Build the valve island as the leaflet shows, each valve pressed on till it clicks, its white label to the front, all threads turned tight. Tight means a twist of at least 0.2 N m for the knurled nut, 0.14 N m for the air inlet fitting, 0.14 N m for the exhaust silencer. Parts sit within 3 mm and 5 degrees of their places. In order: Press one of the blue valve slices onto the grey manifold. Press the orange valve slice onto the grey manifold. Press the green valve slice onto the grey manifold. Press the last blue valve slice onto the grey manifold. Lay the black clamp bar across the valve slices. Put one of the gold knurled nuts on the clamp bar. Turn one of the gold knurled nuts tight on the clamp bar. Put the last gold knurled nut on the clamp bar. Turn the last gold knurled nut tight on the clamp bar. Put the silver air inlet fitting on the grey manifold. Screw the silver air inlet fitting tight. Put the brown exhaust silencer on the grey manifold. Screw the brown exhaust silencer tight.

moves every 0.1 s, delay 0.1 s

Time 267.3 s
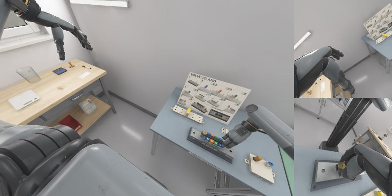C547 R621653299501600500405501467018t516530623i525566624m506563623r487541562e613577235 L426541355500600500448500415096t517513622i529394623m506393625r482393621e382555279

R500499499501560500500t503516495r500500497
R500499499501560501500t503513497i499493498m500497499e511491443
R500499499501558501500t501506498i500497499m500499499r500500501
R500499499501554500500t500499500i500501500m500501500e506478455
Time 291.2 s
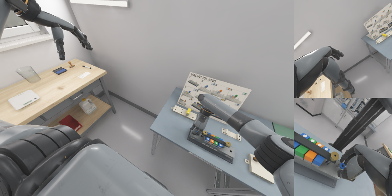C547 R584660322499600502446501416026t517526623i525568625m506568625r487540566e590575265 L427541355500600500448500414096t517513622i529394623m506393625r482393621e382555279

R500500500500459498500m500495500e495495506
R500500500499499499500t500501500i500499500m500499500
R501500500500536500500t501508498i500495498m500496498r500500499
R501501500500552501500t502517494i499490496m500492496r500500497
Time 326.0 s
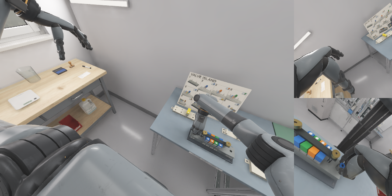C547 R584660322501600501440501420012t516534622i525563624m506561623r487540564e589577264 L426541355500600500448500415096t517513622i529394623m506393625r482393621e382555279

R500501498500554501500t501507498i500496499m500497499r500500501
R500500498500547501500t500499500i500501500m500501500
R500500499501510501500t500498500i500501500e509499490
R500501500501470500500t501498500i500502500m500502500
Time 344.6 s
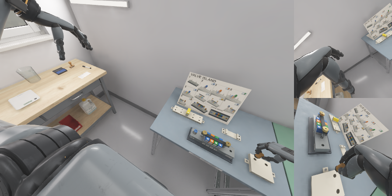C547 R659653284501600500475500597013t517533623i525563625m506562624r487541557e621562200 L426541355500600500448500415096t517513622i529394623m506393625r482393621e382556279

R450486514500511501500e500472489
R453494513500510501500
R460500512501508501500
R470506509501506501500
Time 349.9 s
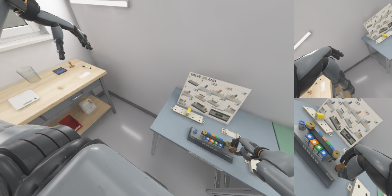C547 R631657292500600499523501597022t517527623i525566625m506565625r487540567e616573187 L426541355500600500448500415096t517513622i529394623m506393625r482393621e382555279

R502499499500475501500t500503500i500496500m500496500
R502499499500476500500t500503500i500499500
R501499499500490500500t500501500i500498500m500499500
R499500500500509500500t501514496i499491497m500493497r500500498e497508492
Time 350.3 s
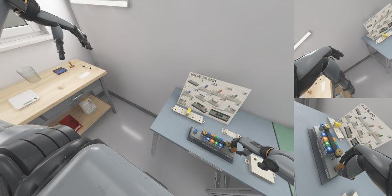C547 R631657292501600500488500599016t517530624i525564625m506561625r487540567e621561194 L426541355500600500448500414096t517513622i529394623m506393625r482393621e382555279

R498500500500521500500t503525490i499484494m500488494r500500497e492523482
R498500499500524500500t503526490r500500497e488532479
R499500499500527500500t504522492i499487496m500491496r500500497
R499500500500537500500t504520493i499488496r500500497
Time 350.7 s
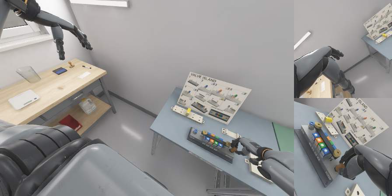C547 R631657292500600499517501599012t516532623i525562625m506560624r487540563e618569189 L426541355500600500448500415096t517513622i529394623m506393625r482393621e382555279

R499500500500549500500t504516494i499489496m500492496r500500497
R499500500501557500500t504514495i499491497m500494497r500500497
R499500500501560499500t503511497i499492498m500495498
R499499501500561499500t501505499i500497499m500498499r500500501
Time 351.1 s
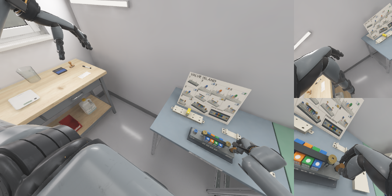C547 R631657292499600500578501562013t517532623i525562625m506560624r487540560e610587186 L426541355500600500448500415096t517513622i529394623m506393625r482393621e382555279

R499499501499557500500t499500500i500499500m500501500e478538543
R499500501499521500500t499499500i500501500m500502500
R500500500499474499500t500499500i500502500m500502500
R500500498500447499500t500498500i500502500m500502500e520464464
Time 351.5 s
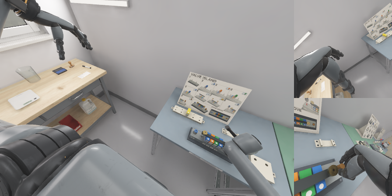C547 R631657292499600500598501518016t515530623i525564625m506562624r487540561e602601197 L427541355500600500448500415096t517513622i529394623m506393625r482393621e382555278

R500499498500441500500t500496500i500505500m500504500
R501499499500441501500t501495500m500505500r500500503
R500500500501442501500t501501500i500497499m500500501r500500506
R501499501501451501500t501505501i499494500m500496501
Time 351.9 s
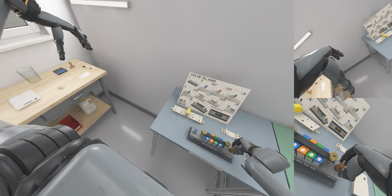C547 R631658292500600498551501586025t516526623i525568625m506566624r487540563e611585186 L426541355500600500448500415096t517513622i529394623m506393625r482393621e382556280

R502498501501463501500
R502498500501470501500t500505500i500501500m500496500
R502499499501473500500t501506498i500497499m500497498r500500499
R502498499500483500500t501514495i499492497m500493496r500500497
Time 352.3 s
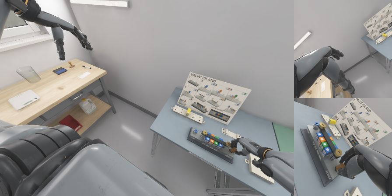C547 R631658292500600500499500600016t517531624i525564625m506562625r487540567e618568189 L426541355500600500448500414096t517513622i529394623m506393625r482393621e382556279

R500499500500504500500t501517494i499489497m500492496e499503497
R499499501500520501500t501517494i499488496m500492497r500500497e491522484
R498498501500527501500t502519493i499488496m500492497r500500497e484536478
R499499500500531500500r500500497
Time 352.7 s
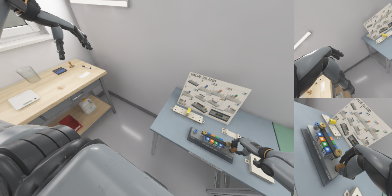C547 R631658291500600499508501600013t516533623i525563625m506561624r487540563e618569189 L426541355500600500448500415096t517513622i529394623m506393625r482393621e382556279

R499499500500541499500t503518493i499489496r500500497
R499499501500552499500t503517494m500492497r500500497
R499499501501558500500
R500499501501560500500t502512496i499492498m500495498
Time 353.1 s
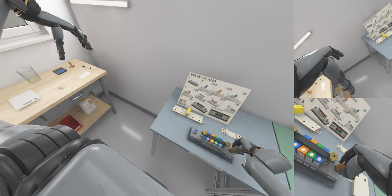C547 R631658292500600499566501575012t516533623i525563624m506560624r487540559e609588184 L426541355500600500448500415096t517513622i529394623m506393625r482393621e382555279

R500499501500560500500t501504499i500498499m500498499r500500501
R500499501499552499500t500500499i500501500m500501500e479531543
R500499501499512499500t500499500i500502500m500502500
R500499500499468500500t500499500i500502500m500502500
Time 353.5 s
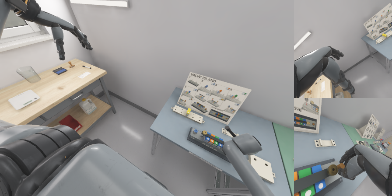C547 R631658292500600500600500509016t516531623i525564625m506562624r487540560e598606197 L427541355500600500448500414096t517513622i529394623m506393625r482393621e382555279

R500499498500445500500t500499500i500503500m500502500e524464461
R500499497501440500500t500497500i500504500m500504500
R500500499500441501500
R500500501500443501500t501501500i500498500m500498500r500500507
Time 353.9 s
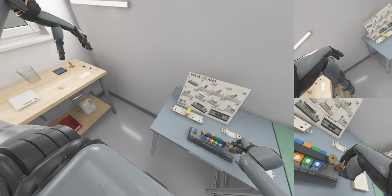C547 R631658292500600499565500576022t516528623i525567625m506565624r487540560e605593186 L426541355500600500448500415096t517513622i529394623m506393625r482393621e382556280

R501499502501452501500t501504500i500495500m500496500
R502498501501463501500m500496500
R502498499501469501500t500503500i500495500m500501500
R502498499501474500500t500505499i500497499m500498499
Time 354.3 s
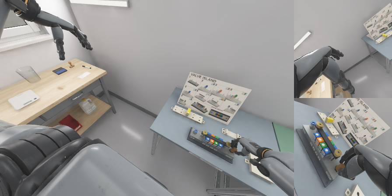C547 R631658292500600499505501600017t517530623i525564625m506562624r487540567e616574186 L426541355500600500448500415096t517513622i529394623m506393625r482393621e382555279

R501499500500495500500t501518494i499491497m500491496r500500498e501498502
R499500501499518501500t503530487i499484493m500485493r500500497e490521487
R499499500500530501500i499484494r500500497
R499499500501536500500t505529487i499484494m500487494r500500497
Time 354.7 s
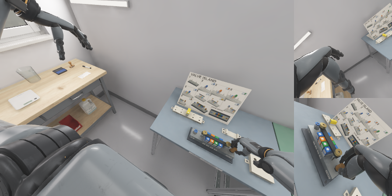C547 R631658292500600499507501600012t516533622i525562624m506561623r487540564e616573187 L426541355500600500448500415096t517513622i529394623m506393625r482393621e382555279

R499500501500546500500r500500497
R499500501500554500500t504526489i499486495m500488495r500500497
R499500501500558500500t504524490i499487495m500489495r500500497
R500500501500560500500t502516494i499491497m500493497r500500499
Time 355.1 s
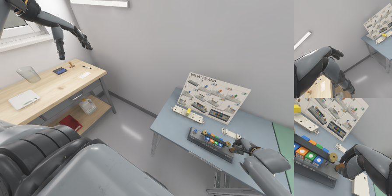C547 R631658292500600500570500572012t516534622i525563624m506561623r487540561e606591184 L426541355500600500448500415096t517513622i529394623m506393625r482393621e382555279

R500500502499560500500t501504499i500498499m500498499r500500501
R500499501499546500500t500499500i500501500m500501500r500500502
R500499501499502499500i500502500m500502500e501500503
R500500500500461500500t500499500i500502500m500502500e520476469
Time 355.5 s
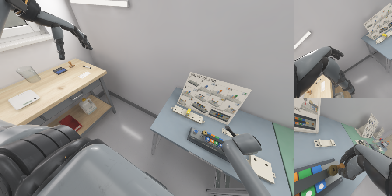C547 R631657292499600501600500510016t516531623i525564624m506562624r487540561e595608198 L427541355500600500448500414096t517513622i529394623m506393625r482393621e382555279

R500500498500443500500t500499500i500503500m500502500
R500500497500440500500t500497499i500503500m500504500
R500500500500440501500i500501500m500503500
R500500502500443501500t501502501i500498500m500498501r500500505e534442496
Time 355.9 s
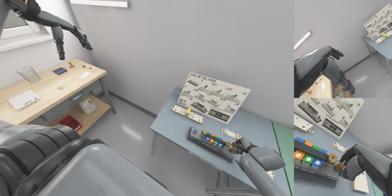C547 R631658292501600499562500579021t516529622i525567624m506565623r487540562e604595186 L426541355500600500448500415096t517513622i529394623m506393625r482393621e382555280

R501499502501453501500t500502501i500501500m500497501
R502498500501463501500t500503501m500496501
R502499499500467501500t500499500i500501500m500501500
R502498499500482500500t501512497i499493499m500495498r500500499e507488511
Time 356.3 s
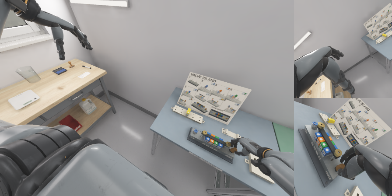C547 R631658292501600499501501600019t517530624i525568624m506563625r487540566e616574186 L426541355500600500448500415096t517513622i529394623m506393625r482393621e382555279

R500499500500507501500t503526490i499486496m500488494r500500497e493516493
R497501500500526501500t505535484i499482494m500483492e483534482
R498500501500535500500m500487493r500500497
R497500501500544500500i499483494m500485493r500500497
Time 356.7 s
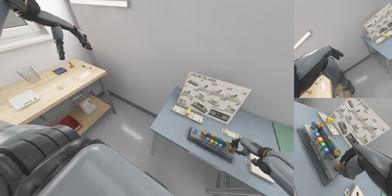C547 R631657292500600499515501599011t516534622i525564624m506560623r487540564e614577185 L426541355500600500448500415096t517513622i529394623m506393625r482393621e382555279

R498500502500553500500t506531485m500486493r500500497
R499500502501558500500t505529487i499484495m500487494r500500497
R499500502500559500500t504522491i499488496m500490495
R500500503500560500500t502509498i500495499m500496499r500500501
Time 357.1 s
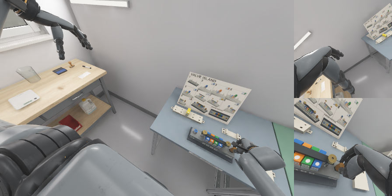C547 R631657292499600500580500560011t516535622i525564624m506560623r487540560e602598185 L427541355500600500448500415096t517513622i529394623m506393625r482393621e382555280

R500500503499555500500t500499500i500501500m500501500
R500500502499516499500m500502500
R500500501499470499500t500500499i500502500m500503500e515483476
R501500500500446500500t501499500i500503500m500502500
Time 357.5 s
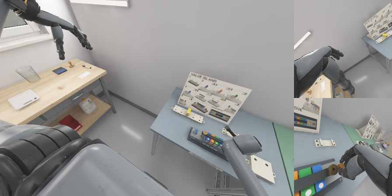C547 R631657291500600500598500520016t515531623i525565624m506562624r487540561e592610197 L427541355500600500448500415096t517513622i529394623m506393625r482393621e382555279

R501500499500440501500t501498500i500504500m500503500
R500500499500440501500i500501500m500503500e533451474
R499500501501442501500i500499500m500502500
R500499502501450501500t500497500m500502500r500500503
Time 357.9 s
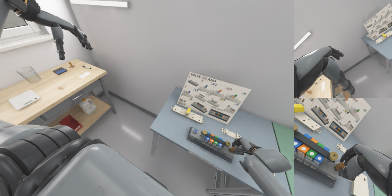C547 R631658292501600499549501587021t516529623i525568624m506565624r487540561e604594184 L426541355500600500448500415096t517513622i529394623m506393625r482393621e382555280

R502498501501459501500m500502500r500500504
R503499499500464501500t500497501i500501501m500502501
R502498500501472501500r500500502
R501498501501485501500i500501500r500500502
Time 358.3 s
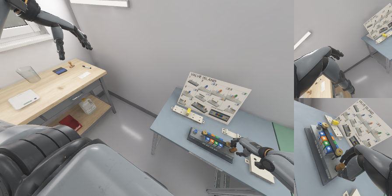C547 R631658292501600499492501600025t516526623i525568625m506567624r487540565e616575187 L426541355500600500448500415096t517513622i529394623m506393625r482393621e382555279

Rt501499500m500501500
hold
hold
Rt500505500i500496500m500495500
R500499500500499500500m500495500
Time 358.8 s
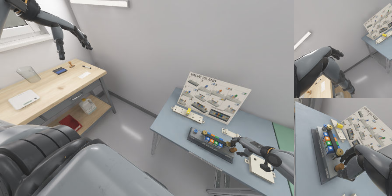C547 R631657292500600500484500599027t517525624i525568624m506568624r487540567e617573189 L426541355500600500448500415096t517513622i529394623m506393625r482393621e382555279

Rt500505500i500496500m500495500
R500500500500503500500t500504500i500496500m500496500
R499501499500515500500t500504499i500498500m500498500e493512489
R499501499500528500500t501515495i500494498m500494497r500500497
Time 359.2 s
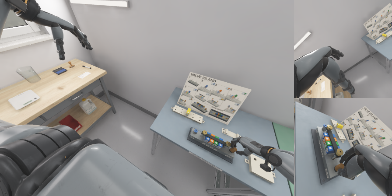C547 R631657292500600500485500599017t517530624i525564625m506562625r487540567e617573189 L426541355500600500448500415096t517513622i529394623m506393625r482393621e382555279

R498500499500535500500t503523491i499489496m500491495e481532483
R498500500500542500500t504524491i499487496m500490495r500500497
R499500501500551500500t505524490i499486495m500489495r500500497
R499500501500557499500r500500497
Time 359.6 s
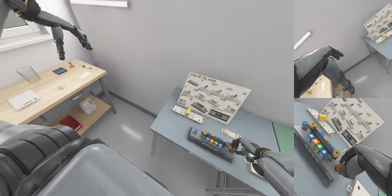C547 R631658292499600499533501595012t516534623i525563624m506561624r487540564e609586183 L426541355500600500448500415096t517513622i529394623m506393625r482393621e382555279

R499500501500559499500t504522491i499488495m500490495
R500500502500560499500t502511497i500494498m500495498r500501500e470541538
R500500502500560499500t500499500i500499500m500501500r500500502
R500499501499530499500t500499500i500501500
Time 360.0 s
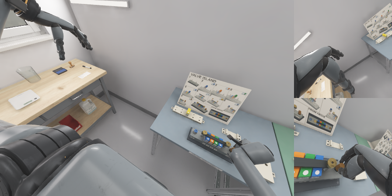C547 R631658292499600500593501537012t516533623i525563624m506561623r487541561e596607192 L427541355500600500448500415096t517513622i529394623m506393625r482393621e382555279

R500500500499483500500t500499500i500502500m500502500
R501500499500451500500t500499500i500502500m500502500e525472461
R501499498500441500500t500498500i500504500m500503500
R501499498500440501500t500497500i500502500m500503500
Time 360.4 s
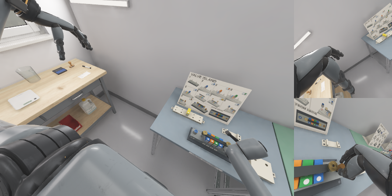C547 R631658292500600500590500543018t516530623i525565624m506563624r487540563e596605190 L427541355500600500448500415096t517513622i529394623m506393625r482393621e382555279

R500500500500441501500
R500499501501447501500t501504501i500497501m500497501r500500504
R501499501501457501500t501504501
R502499500501463501500t501504500i500495500m500496500
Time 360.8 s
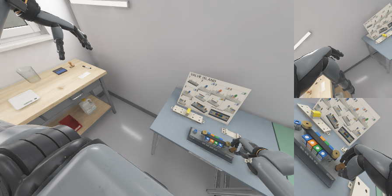C547 R630658292500600499528501596021t516529623i525567625m506565624r487540564e610585183 L426541355500600500448500415096t517513622i529394623m506393625r482393621e382555279

R502498499501472501500t501507498i500496499m500497499
R501498500501498501500t502518494i499492497m500493497r500500497e501498501
R500499500500523500500t502525490i499487495m500489495e488520488
R499499500500535500500t501516494i499492497m500494497r500500497
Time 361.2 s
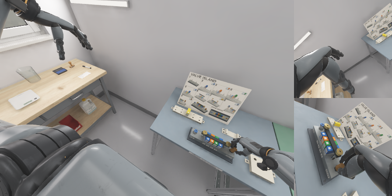C547 R631658291500600500495500600014t517533623i525563625m506561624r487540566e615576187 L426541355500600500448500415096t517513622i529394623m506393625r482393621e382555279

R499499501500544500500t502517494i499491497m500493497r500500497
R499499501500552500500t503519493i499489497m500492496r500500497
R500499501500558499500t503520493m500491496r500500497
R500499501500560499500t503517494i499491497m500492497
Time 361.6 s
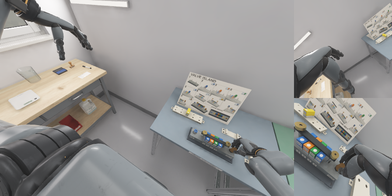C547 R631658292499600499554501584013t516534623i525563624m506562624r487540562e605593183 L426541355500600500448500415096t517513622i529394623m506393625r482393621e382556279

R500499501500560499500t501507498i500496499m500497499r500501500
R500499501500557499500t499500500i500501500m500501500r500500502e476530548
R500499501499521499500t500499500m500502500
R501499500499474500500t500499500i500502500m500502500
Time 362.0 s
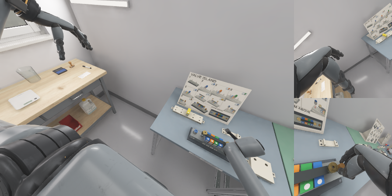C547 R631658292499600501599501513014t516532623i525564625m506562624r487541561e592611198 L427541355500600500448500414096t517513622i529394623m506393625r482393621e382555279

R501499498500447500500t501499500i500503500m500502500
R501499497500441500500t500497500i500504500m500504500e530460461
R500500499500441500500t500497499i500502500m500503500
R500500501500442501500t501501500i500499500m500500501r500500505
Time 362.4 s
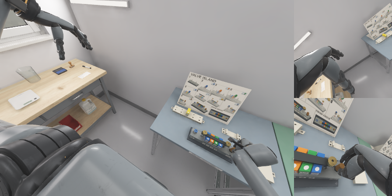C547 R631658292500600499576500566020t516530623i525567625m506565624r487540562e600601187 L427541355500600500448500415096t517513622i529394623m506393625r482393621e382555280

R500499502501448501500t501504500i500495500m500496500
R502498501501457501500t500503501m500495500
R502499499501463501500t500503500i500495500m500495500
R502498499501478501500t501507498i500497499m500497499r500500499
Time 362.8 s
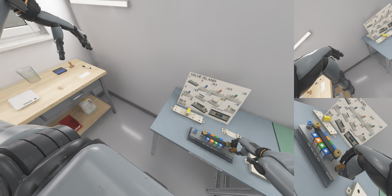C547 R631658292501600499510501600017t517531624i525564625m506563624r487540567e613580185 L426541355500600500448500415096t517513622i529394623m506393625r482393621e382555279

R501499500500506501500t502520493i499491497m500492496r500500497e496508497
R499500500499528501500t503527489i499487495m500489494
R498499500500538500500t503523491i499488496m500492496r500500497
R498499501501547499500t503523491i499486495m500490496r500500497e469549492
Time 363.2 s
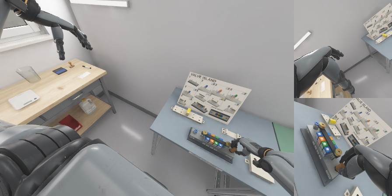C547 R631658292500600499510501599012t516534623i525563625m506561624r487540565e613580185 L426541355500600500448500415096t517513622i529394623m506393625r482393621e382555279

R499499501501555500500r500500497
R500499501500559500500t504522492i499487496r500500497
R500499501499560499500t503515495i499491497m500493497
R500499501499560499500t501505499i500497499m500498499r500500501e472536545
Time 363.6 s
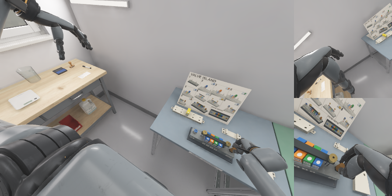C547 R631658292499600500576501565012t516534623i525563624m506561624r487541561e599601186 L426541355500600500448500415096t517513622i529394623m506393625r482393621e382555279

R500499501500549499500t499500500i500501500m500501500r500500502
R500499501500507500500t499499500i500501500m500502500
R501499500500464500500t500499499i500502500m500503500
R501500498500444500500t501499499i500503500m500503500e528466458
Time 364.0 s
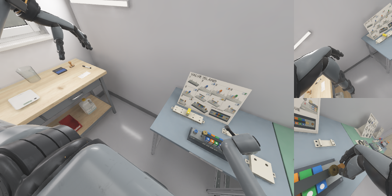C547 R631658292500600500599500515016t515531623i525564625m506563624r487541562e591611197 L427541355500600500448500414096t517513622i529394623m506393625r482393621e382555279

R500500498500440500500t500497499i500504500m500504500
R500500499500441500500i500502500
R500499501500443501500t501500501i500497500m500498501r500500505
R500499502501451501500t501503501i500495500m500496501
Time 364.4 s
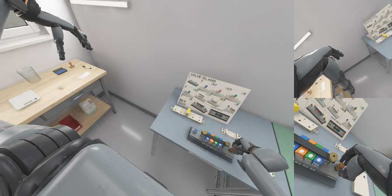C547 R631658292500600499554501584023t516528622i525568625m506567624r487541562e603595184 L426541355500600500448500415096t517513622i529394623m506393625r482393621e382556280

R502498501501460501500i500495500m500496500
R502499499500465501500t500504500i500496500m500496500
R502498499501486501500t501509498i500496499m500495498r500500499e506491507
R500499500500515501500t503522492i499489496m500490495r500500497e491515491
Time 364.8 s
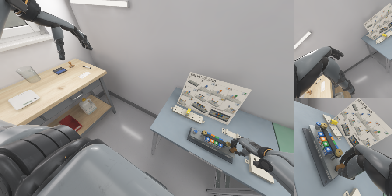C547 R631658292501600499494501600016t517531624i525564625m506563625r487541567e615577187 L426541355500600500448500415096t517513622i529394623m506393625r482393621e382556279

R499500500500533501500t504529487i499485494m500487493
R498500500500542500500t503523490i499487495m500490495r500500497
R499499501500550499500t503521492i499488496r500500497
R499499501500557499500t503520493r500500497
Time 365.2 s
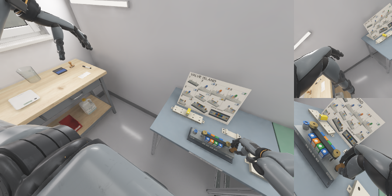C547 R631658292499600499531501595012t516534622i525563624m506561624r487541564e609587183 L426541355500600500448500415096t517513622i529394623m506393625r482393621e382555279

R500499501500560499500t503519493m500490496r500500497
R500499501500560500500t501510497i500494498m500495498r500500499
R500499501500560500500t500501500i500500499m500501500r500500502
R500499501499534499500t500499500i500501500
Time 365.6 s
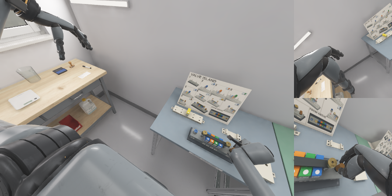C547 R631658292499600500592501539013t516533623i525563624m506561624r487541560e594608191 L427541355500600500448500414096t517513622i529394623m506393625r482393621e382555279

R500499500499487499500t500499499i500502500m500502500e509492490
R501500499500453500500t500499499i500502500m500502499
R500500498500441500500t500499500i500503500m500503500
R500499499500440500500t500497500m500504500e534455468
